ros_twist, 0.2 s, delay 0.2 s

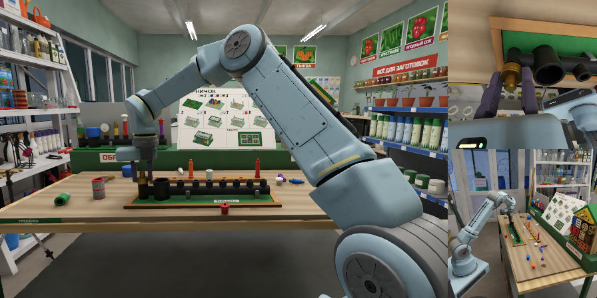R 648 -3 87, 0 -1 -100, -47 -88 1, 29. Base. Camera 42 324 288, 67 -72 -18, -73 -69 0

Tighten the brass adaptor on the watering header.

twist: {linear: {x: -0.013, y: 0.025, z: -0.001}, angular: {x: 0.00, y: -0.01, z: -1.98}}
gripper: {position: 0.018}
cmd_vel: {linear: {x: 0.000, y: 0.000}, angular: {z: 0.00}}
